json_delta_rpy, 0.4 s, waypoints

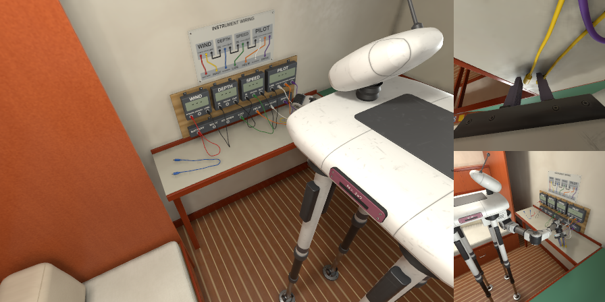R 651 -361 816, -15 -60 -79, 97 -24 0, 30. Base. Camera -185 524 1705, 69 -24 -68, -42 -90 -11

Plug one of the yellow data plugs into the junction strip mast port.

{"arm": {"position": {"x": 0.1, "y": 0.0, "z": -1.0}, "rotation": {"roll": 0.0, "pitch": 0.0, "yaw": -0.5}, "grip": 0.00}, "base": {"forward": 0.1, "left": 0.0, "turn_left": 0.0}}
